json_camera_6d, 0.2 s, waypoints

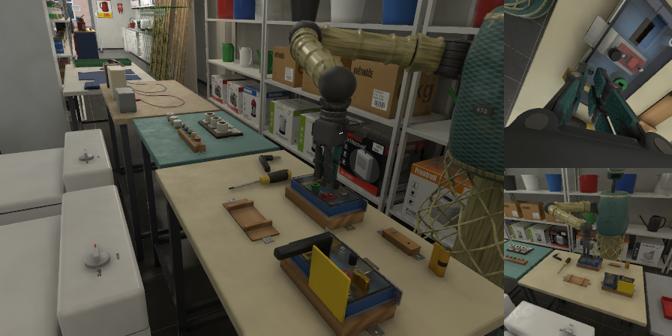R 195 12 913, -3 91 42, -72 27 -64, 12. Camera 452, 2 -92 -40
{"arm": {"position": [0.195, 0.012, 0.913], "rotation": [0.690, 0.323, -0.648, -0.724, 0.269, -0.635], "gripper": 0.012}}

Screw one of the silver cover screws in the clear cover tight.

{"arm": {"position": [0.193, 0.014, 0.909], "rotation": [0.931, 0.184, -0.317, -0.364, 0.373, -0.854], "gripper": 0.013}}
